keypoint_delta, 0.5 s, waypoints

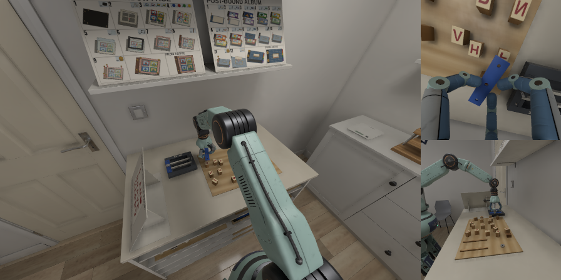R -31 653 617, 6 100 3, -99 7 -10, 27, tips 0 -26 134, 16 11 131, -16 11 131. Base. Camera 722, 0 65 76, 100 0 0

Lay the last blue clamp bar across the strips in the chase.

R400516493485500509518499493t500504497i500497499m501497499 B500500500
